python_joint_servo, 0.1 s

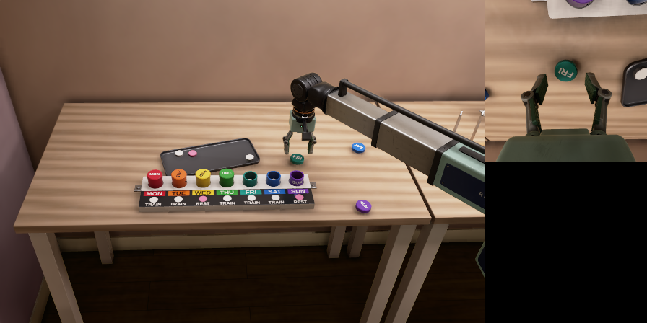R joints 54 87 151 151 0 -87 35, 498 -614 901, 0 0 -100, 100 2 0, 63. Torso joints 684. Base. Camera 753 573 1842, -5 -77 -64, -100 4 3
arm.servo_j([0.941, 1.511, 0.151, 0.151, 0.001, -1.511, 0.609])
arm.gripper.move(0.063)
torso.move(0.684)
base.move(0.000, 0.000, 0.000)

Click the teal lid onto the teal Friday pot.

arm.servo_j([0.943, 1.480, 0.152, 0.152, 0.001, -1.480, 0.608])
